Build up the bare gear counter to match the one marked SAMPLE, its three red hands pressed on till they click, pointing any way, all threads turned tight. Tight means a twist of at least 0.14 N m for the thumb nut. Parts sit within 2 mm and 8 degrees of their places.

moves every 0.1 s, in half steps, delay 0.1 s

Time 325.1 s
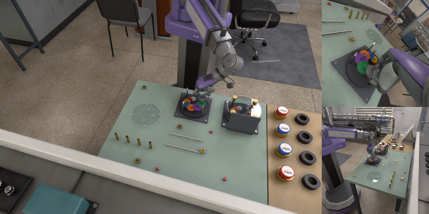C550 R540698429500600500400500504000t518538603i519555604m507533575r492530568l483531561e561643455

hold
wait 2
Rt500501499i500498499r500500499
Rt500501500i500499500r500500499l501500500
Rt500499500i500501500r499500500l499500500
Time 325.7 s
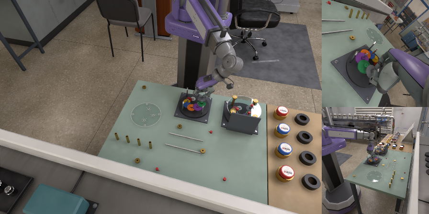C550 R540699429500600500400500504000t518538603i519555604m507533575r492530568l483531561e561644455

Rr499500500l500500501
Rt500499500i500501500r500501500l500500501
Rt500498500i500501500r501500500l501500500
Rt500495501i499504501
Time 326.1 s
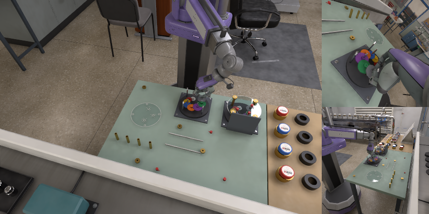C550 R540699429500600500400500504000t518537604i519557604m507533575r491530569l482531561e561644455

Rt500495500i499506501m500501503r500500503l501500503
Rt499497500i499504500m500502505r499500505l501500505
Rt499500500m500502506r499500505
R499492502m500502505r499500504l500500504
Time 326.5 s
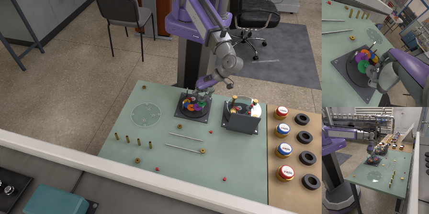C550 R540699429500600500400500504000t518532604i518562605m507533578r492530572l483530563e561644455

R497478500t500501500r500501503
R491456495500496500500m500501503r500501503l500501503
R475430483500488500500m500501503r500501502
R450422466500478500500l500501502
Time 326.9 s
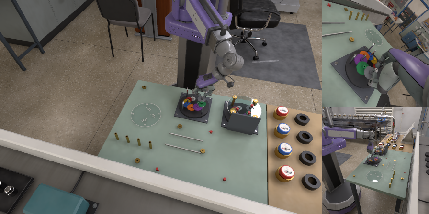C550 R540694428500600500400500503001t517533604i518562604m507535583r491531576l482530567e561641455

R418442444500464500500m500501503l500501502
R393470428500454500500
R381490417500448500500
R380496416497446500500l500501501
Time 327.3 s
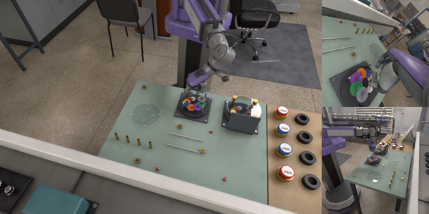C550 R526683418500600501402500481001t517533604i518562604m507536586r491531578l482531569e548631451

R378498414497444500500
R378498417496446502500l500501501
R377500416496446502500
R375506415496446502500
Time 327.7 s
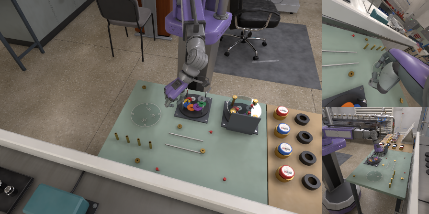C550 R502683401501600502415501447001t517533604i518562604m507536586r491531578l482532570e525631443

R375522415497446500500
R380544416497446500500
R384570420497448500500
R398580432496454502500
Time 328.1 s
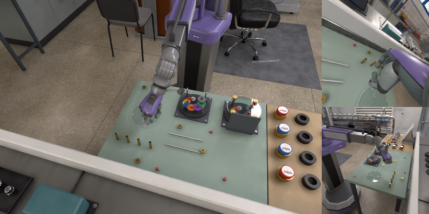C550 R478687384501600502440502420001t517533604i518562604m507536586r491531578l482532570e498634432

R427564452496468502500
R457538473497482500500
R482516490497492500500
R493504499
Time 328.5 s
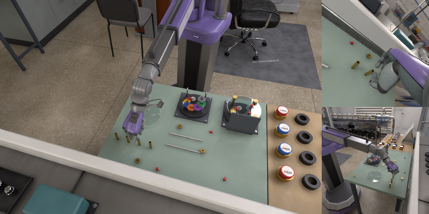C550 R463700373500600501461501408001t517533604i518562604m507536586r491531578l482532570e479645423

hold
hold
hold
hold
hold
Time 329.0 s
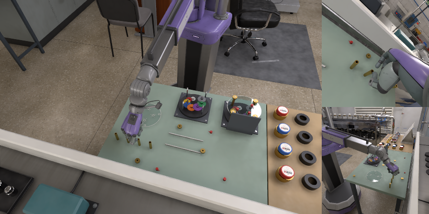C550 R462701372500600500462500407001t517533604i518562604m507536586r491531578l482532570e478646423

R502496504
hold
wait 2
R499500502t500497500i500503500
R499504502
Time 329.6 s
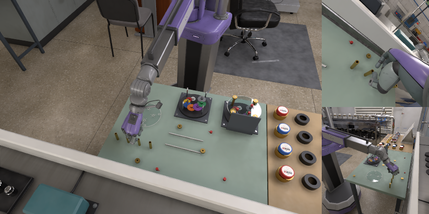C550 R463700372500600500462500407001t517533604i518562604m507536586r491531578l482532570e479646423

R499512502
R500516503
R500520503
R500520503
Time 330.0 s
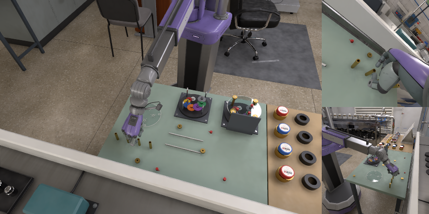C550 R463703372500600500462500407005t517530604i518565604m507536587r491531578l482532570e479648423

R499516502
R499512502
hold
hold
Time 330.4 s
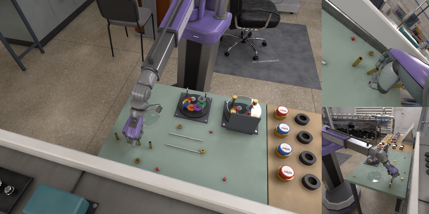C550 R463707372500600500462500407005t517530604i518565604m507536587r491531578l482532570e479652423

hold
Rt500502500i500499500
Rt500505500i500496500
hold
Ri500496500
Rt500502500i501495499
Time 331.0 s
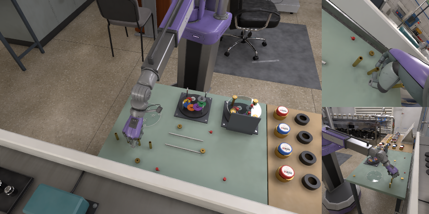C550 R463707372500600500462500407000t517534604i518562604m507536587r491531578l482532570e479652423

Ri501495499
Rt500498499i500499499
Rt500501498i500498498m500499498r500499497l501500499
Rt501504497i501497498m500498496r500499496l502499496
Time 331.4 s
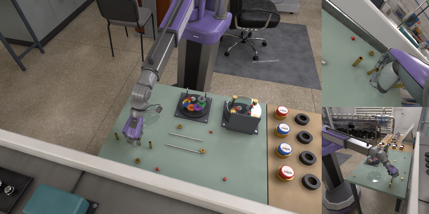C550 R463707372500600500462500407000t517534604i519559604m507536587r491531578l482532570e479652423

Rt501504498m500498496r500499496
R500494503t501504499i501496499m500498496r500499496l502499496
R500492503t500504499i500495498m500498496r500499496l501499496
R500488503m500498496r500499496l501499496
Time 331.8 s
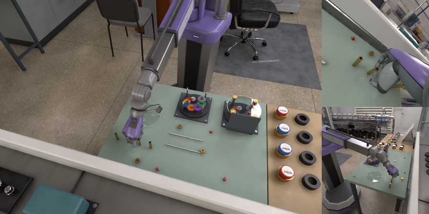C550 R463707372500600500462500407000t518536603i520558604m507534582r492530575l483531566e479652423

R500478503t500505498m500499496r500499496l501499496
R500460503m500499496r500499496l501500496
R505430507500496500500m500499496r500499496
R515406510500490500500m500499496r500499496
